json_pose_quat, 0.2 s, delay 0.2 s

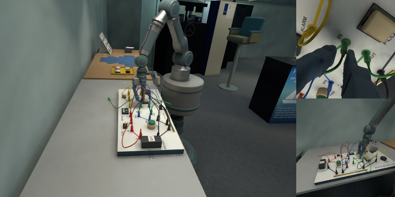R 244 428 85, -14 22 -96, -83 -55 -1, 18. Base. Camera 5 1491 629, 17 -88 -44, -97 -22 7
{"arm": {"position": [0.244, 0.428, 0.085], "rotation": [0.066, -0.874, 0.467, 0.116], "gripper": 0.018}, "base": [0.000, 0.000, 0.000]}

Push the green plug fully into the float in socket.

{"arm": {"gripper": 0.000}}
